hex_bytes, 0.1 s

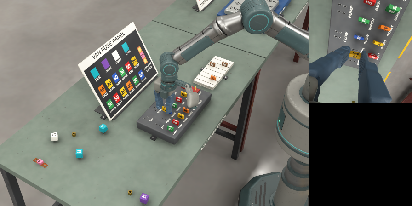R 63 1242 1336, 1 100 1, 85 0 -53, 27. Base. Camera 1346, 0 67 74, 100 0 0

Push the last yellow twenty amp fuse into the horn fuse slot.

7FD7F8850800800800FFF800800800
